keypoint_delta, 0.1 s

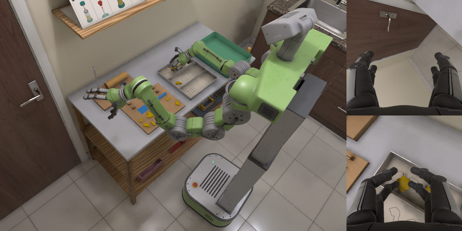R 96 1267 1334, -60 79 14, 23 0 97, 27, tips 18 -22 146, 18 22 147, -18 16 147, -18 -20 148. L -256 971 742, -76 65 11, 63 76 -13, 126, tips 18 74 147, 18 -74 147, -18 -74 147, -18 74 147. Base. Camera 2190, 6 81 58, 100 -8 0

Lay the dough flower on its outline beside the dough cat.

R504516521500500494501500503t500500500i500500500m500498499r500503499 L500500500 B500500500
